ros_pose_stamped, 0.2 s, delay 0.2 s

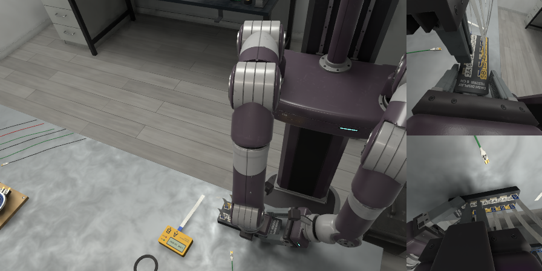R 401 -102 851, -29 0 -96, -2 -100 0, 14. L 374 -67 828, -1 -83 -56, -100 2 0, 70. Base. Camera 757 -14 1685, -56 -32 -76, -39 92 -10
right_pose: {position: {x: 0.4014, y: -0.1021, z: 0.8510}, orientation: {x: 0.989, y: -0.012, z: -0.146, w: 0.000}}
right_gripper: {position: 0.0137}
left_pose: {position: {x: 0.3744, y: -0.0670, z: 0.8279}, orientation: {x: 0.620, y: -0.630, z: 0.328, w: 0.334}}
left_gripper: {position: 0.0696}
base: {forward: 0.0000, left: 0.0000, turn_left: 0.000}

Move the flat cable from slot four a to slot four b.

right_pose: {position: {x: 0.4542, y: -0.1074, z: 0.8522}, orientation: {x: 0.989, y: -0.012, z: -0.146, w: 0.001}}
left_pose: {position: {x: 0.3725, y: -0.0673, z: 0.8197}, orientation: {x: 0.623, y: -0.633, z: 0.320, w: 0.329}}
left_gripper: {position: 0.0591}
base: {forward: 0.0002, left: 0.0001, turn_left: 0.000}
